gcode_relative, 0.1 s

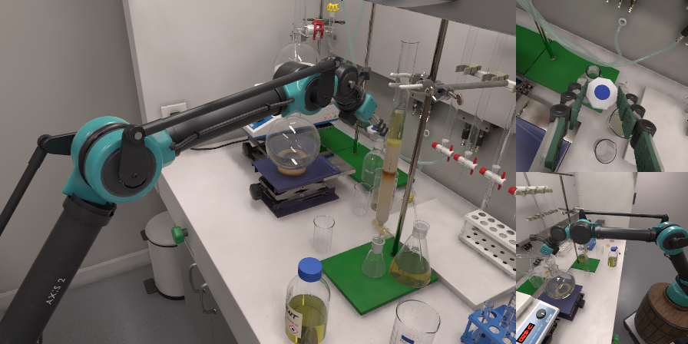R 719 785 213, 35 62 -70, 87 -50 0, 42. Camera 752 -253 696, -27 81 -53, 95 32 -1

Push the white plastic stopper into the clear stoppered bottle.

G91 G1 X4.1 Y17.7 Z1.3 A0.0 B0.0 C0.0 S32.0
